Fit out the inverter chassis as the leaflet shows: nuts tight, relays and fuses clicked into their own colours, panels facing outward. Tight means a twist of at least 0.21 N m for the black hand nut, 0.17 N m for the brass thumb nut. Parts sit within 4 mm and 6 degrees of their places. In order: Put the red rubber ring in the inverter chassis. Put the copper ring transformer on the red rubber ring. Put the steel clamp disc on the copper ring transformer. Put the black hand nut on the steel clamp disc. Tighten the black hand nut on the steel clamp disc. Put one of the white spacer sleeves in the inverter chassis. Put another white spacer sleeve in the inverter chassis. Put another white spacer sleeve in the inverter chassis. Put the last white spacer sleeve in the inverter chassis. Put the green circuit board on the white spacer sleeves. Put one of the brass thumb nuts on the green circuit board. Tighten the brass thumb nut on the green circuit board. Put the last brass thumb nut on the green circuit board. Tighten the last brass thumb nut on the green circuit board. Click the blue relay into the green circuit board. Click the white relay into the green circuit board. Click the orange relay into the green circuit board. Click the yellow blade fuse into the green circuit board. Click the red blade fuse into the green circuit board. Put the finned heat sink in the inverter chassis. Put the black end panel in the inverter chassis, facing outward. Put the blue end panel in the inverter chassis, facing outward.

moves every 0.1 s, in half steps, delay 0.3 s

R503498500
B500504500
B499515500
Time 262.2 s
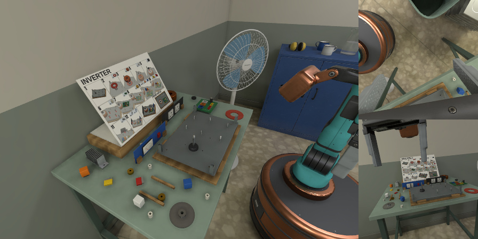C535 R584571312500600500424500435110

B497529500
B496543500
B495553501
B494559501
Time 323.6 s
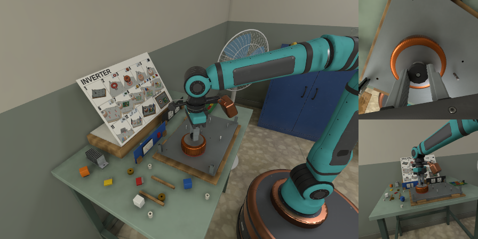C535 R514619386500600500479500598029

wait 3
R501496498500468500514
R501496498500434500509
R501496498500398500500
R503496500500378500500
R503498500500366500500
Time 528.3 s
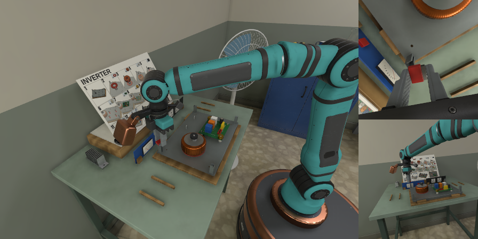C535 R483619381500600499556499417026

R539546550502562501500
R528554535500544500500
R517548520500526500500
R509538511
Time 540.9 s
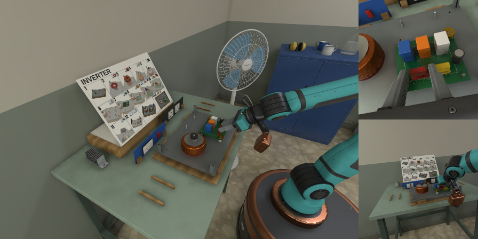C535 R545623406436567537549500587034

R503472508469582468500
R505482507461592469487
R506492502455598472500
R504500501451600477500
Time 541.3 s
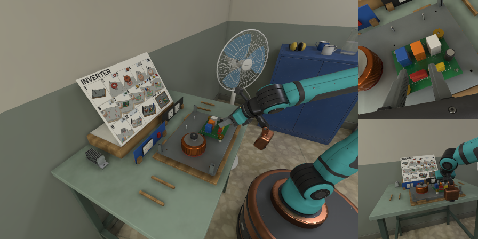C535 R546617407456578545572501570034

R503504497451600484500
R500508494450598491500
R497510492450594499500
R494512495452588506500
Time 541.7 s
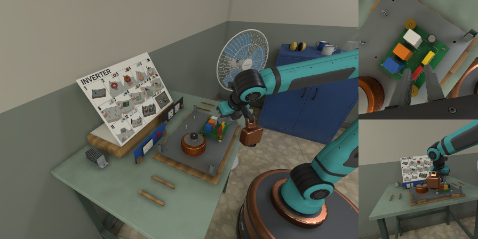C535 R546616407491593536598501520021

R494516495460576510500
R493518496468562509500
R495524496481540507500
R498528499489522504500
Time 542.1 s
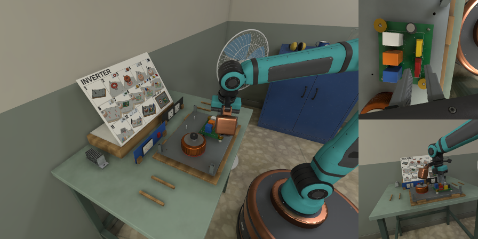C535 R545619406502599510595501468021

R501528498
R503524500499502502500
R503516500
hold
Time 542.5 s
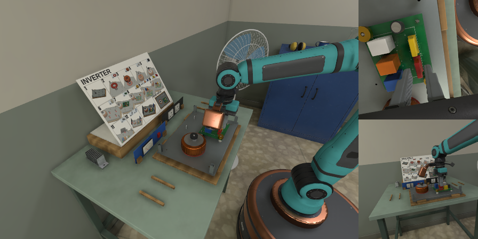C535 R544623406501600500587499451021

hold
hold
R501498498
hold
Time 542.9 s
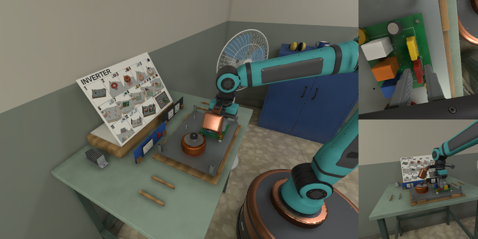C535 R545625406500600500587500451021

R501498498500500500479
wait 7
R503498500
hold
hold
hold
hold
R503502500
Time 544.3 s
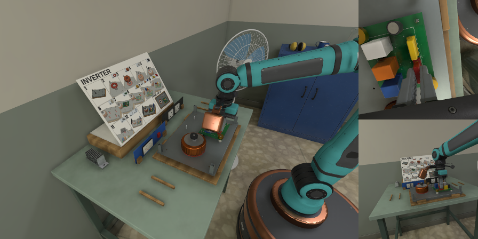C535 R544626406500600500587500451008

R503506500
R503508500
R503512500
R503514500
R503518500
R503516500
hold
R503512500500500500500
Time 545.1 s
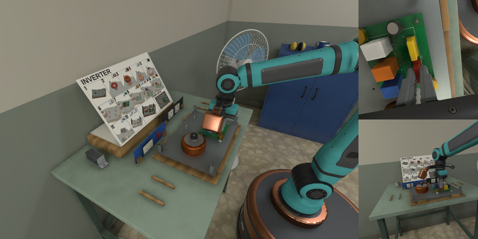C535 R545627406500600500587500451008

hold
hold
R503506500
R503498500
R503496500
R503494500
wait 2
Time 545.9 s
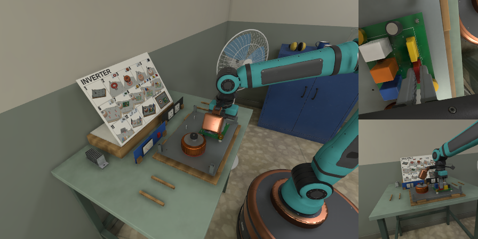C535 R545627406500600500587500451008

R503494500500500500515
R503494500500500500507
hold
hold
hold
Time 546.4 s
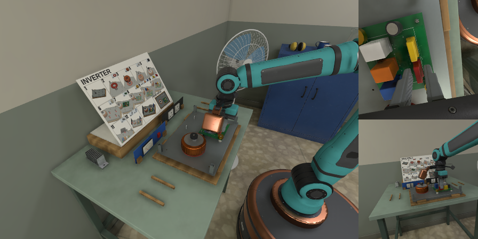C535 R545626406500600500587500451022

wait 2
R501478498
R497460497500498500500
R471442491502490501500
R439438482503480500500
R404444467501468498500
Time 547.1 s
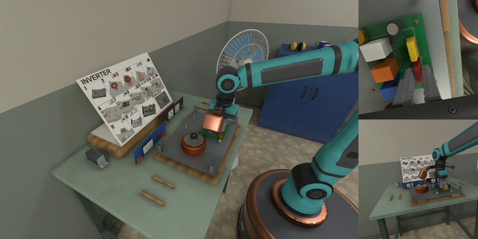C535 R545625406500600500587500451015

R380456452503458497533
R368468439503454497500
R366476429503452497500
R367482422501452498500
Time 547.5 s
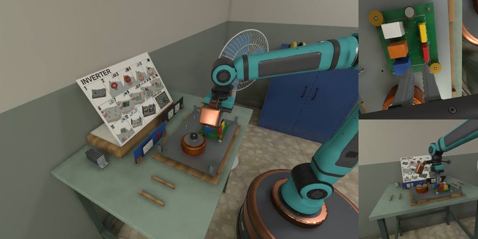C535 R534615403501600501593500462015

R369488419501452498500
R369492419500452497500
R369496419500452497500
R368498420500452497500
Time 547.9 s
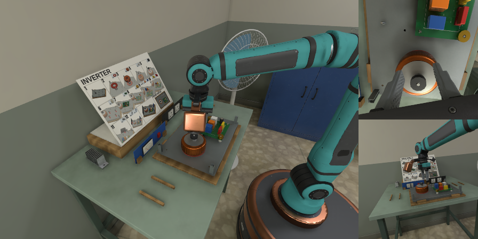C535 R511612391502600503599498489048

R367500425501452498500
R364502431500450497500
R362504439500450497500
R359506449501450496500
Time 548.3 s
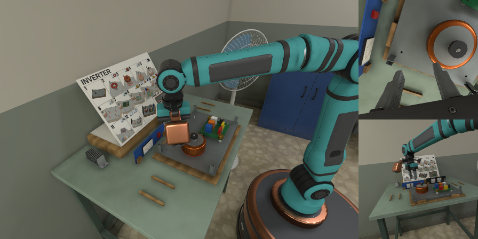C535 R489611377503600504598496517048

R354510461501452496500
R352514475501452496500
R351516493500452497500
R350520511500454497500
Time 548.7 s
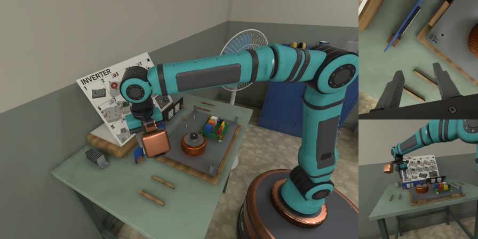C535 R466612367504600506589494544048

R352522528500456497500
R358528542500460497500
R371532552500464497500
R395532552501470498500
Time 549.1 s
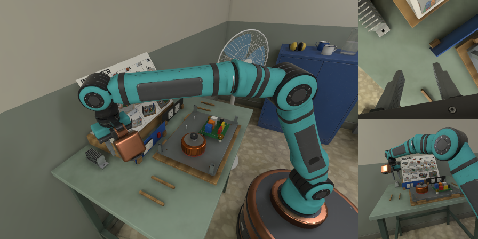C535 R440615366505600507574492567048

R417534547501478498500
R446530535503486500500
R470526522503492500500
R488514511502496501500
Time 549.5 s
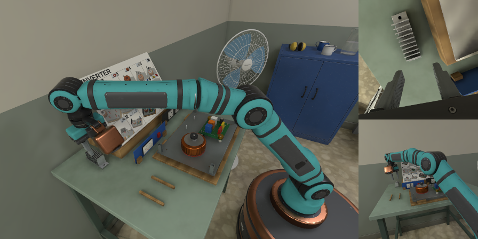C535 R419621373506600508558490581048

hold
hold
hold
hold
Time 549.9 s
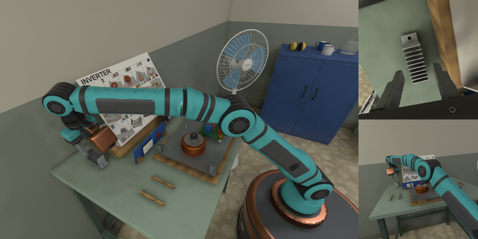C535 R413625376506599509554489584048

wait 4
R503510500
R504526498
R504538498
R504540498
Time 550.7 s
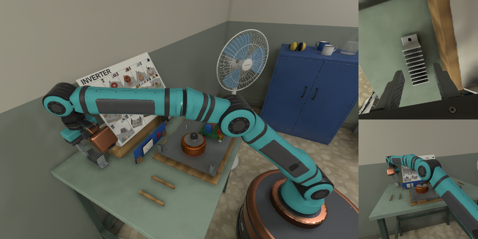C535 R413626377505599509554490584048

R504534498
R503526500
R503520500
R503514500
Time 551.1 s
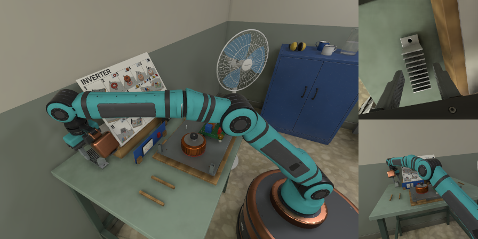C535 R413632376505599509554490584048

R503508500
hold
hold
hold
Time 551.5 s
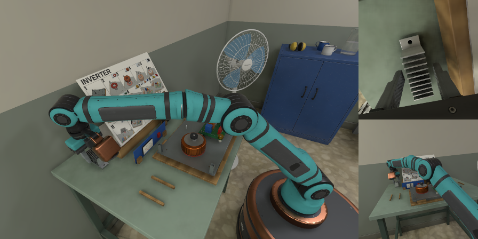C535 R413636376505599509554490584048

R503496500500500500470
hold
hold
hold
hold
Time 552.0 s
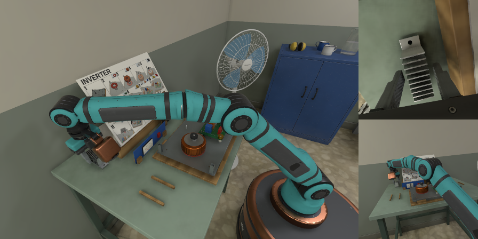C535 R413636376505599509554490584033

hold
R504476498
R511452496500504500500
R536420483499510502500
R564398468500520503500
R598394460500530506500
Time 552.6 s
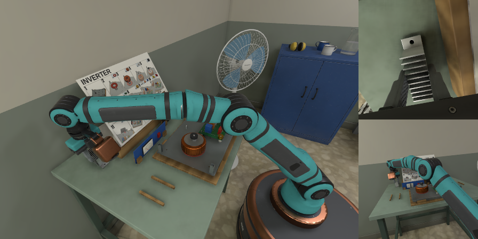C535 R414635376506599509554490584031

R619404463500540506500
R633422477499548504500
R640436497499552504500
R641448521499554504500
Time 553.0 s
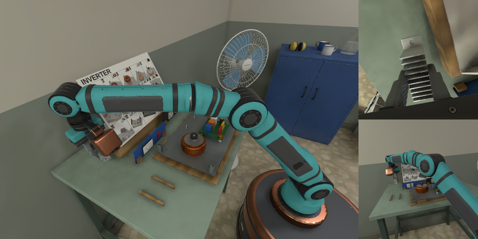C535 R424620372505600508564490576031

R639456541498554506500
R634464562498554506500
R628470578498554506500
R622478592499554504500
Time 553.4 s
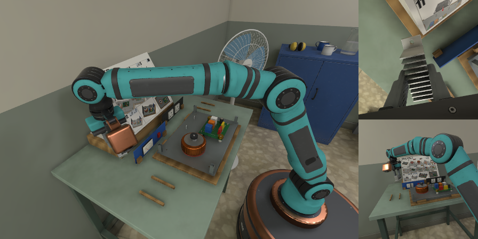C535 R447610372504600507584493554031

R615482602499554504500
R613488608499552504500
R610494611499552504500
R609500612499550502500
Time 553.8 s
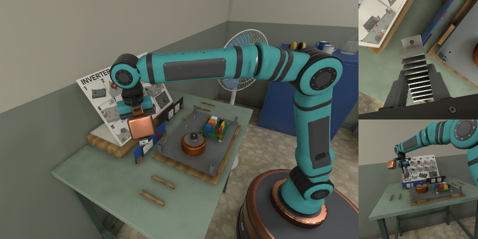C535 R467606385502600504597497525031

R607504611499550502500
R607512611499552502500
R609518607500552503500
R608530596500550503500
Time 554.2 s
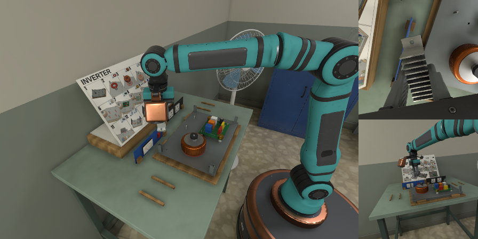C535 R485606404501600503600499495031

R603540583499546502500
R585550563499536502500
R567554545499528502500
R542550525
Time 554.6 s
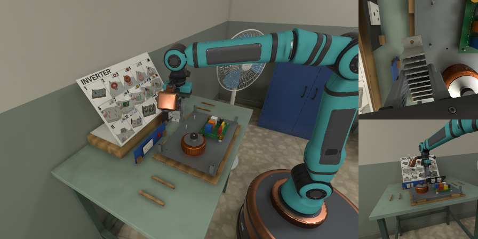C535 R502610421501600501594500466031

R525538511500510500500
R512522505
hold
R503500500
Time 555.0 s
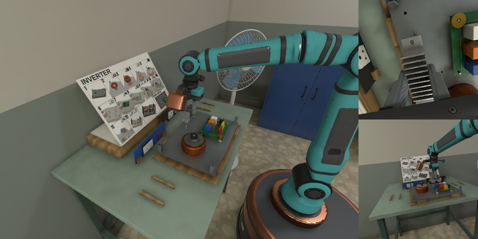C535 R513619429500600500588500452031

hold
hold
hold
R503500500
